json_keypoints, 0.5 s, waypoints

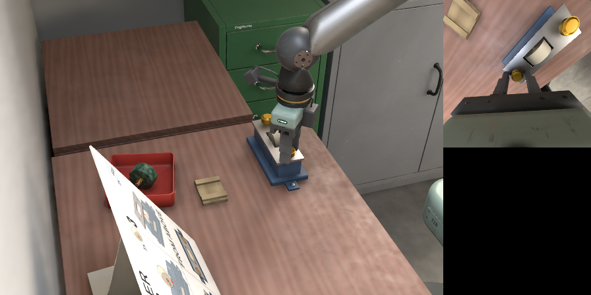R 431 -144 70, 0 0 -100, -66 -75 0, 35. Camera 807 679 774, -22 -76 -61, -96 28 0
{"arm": {"points": [431.1, -143.3, 189.7, 449.1, -123.1, 69.5, 412.5, -164.4, 69.8]}}

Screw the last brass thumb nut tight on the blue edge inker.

{"arm": {"points": [431.0, -143.3, 189.6, 436.7, -135.7, 69.6, 424.6, -151.9, 69.7]}}
